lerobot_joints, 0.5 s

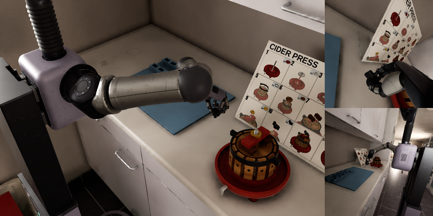R joints 119 55 45 120 -121 -80 120, 473 -234 81, 0 0 -100, 64 -77 0, 17, tips 12 23 104, 20 54 105, 5 53 105, -8 36 47. Torso joints 846. Base. Camera -231 -887 868, 46 63 -63, 78 -63 -7
{"j1.pos": 118.6, "j2.pos": 54.9, "j3.pos": 45.5, "j4.pos": 120.2, "j5.pos": -121.2, "j6.pos": -79.9, "j7.pos": 119.6, "grip.pos": 22, "thumb_x.pos": 12.4, "thumb_y.pos": 23.3, "thumb_z.pos": 104.2, "index_x.pos": 20.4, "index_y.pos": 53.9, "index_z.pos": 105.2, "middle_x.pos": 4.9, "middle_y.pos": 52.7, "middle_z.pos": 105.1, "ring_x.pos": -8.5, "ring_y.pos": 35.9, "ring_z.pos": 46.9, "t1.pos": 846.2, "forward.pos": 0.0, "left.pos": 0.0, "turn_left.pos": 0.0}

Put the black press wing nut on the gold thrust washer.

{"j1.pos": 132.7, "j2.pos": 82.6, "j3.pos": 42.1, "j4.pos": 127.2, "j5.pos": -126.0, "j6.pos": -70.9, "j7.pos": 77.2, "grip.pos": 3, "thumb_x.pos": 14.0, "thumb_y.pos": 40.0, "thumb_z.pos": 99.1, "index_x.pos": 18.9, "index_y.pos": 44.4, "index_z.pos": 102.1, "middle_x.pos": 4.7, "middle_y.pos": 45.8, "middle_z.pos": 101.9, "ring_x.pos": -8.5, "ring_y.pos": 36.0, "ring_z.pos": 46.8, "t1.pos": 846.9, "forward.pos": 0.1, "left.pos": 0.1, "turn_left.pos": 0.0}
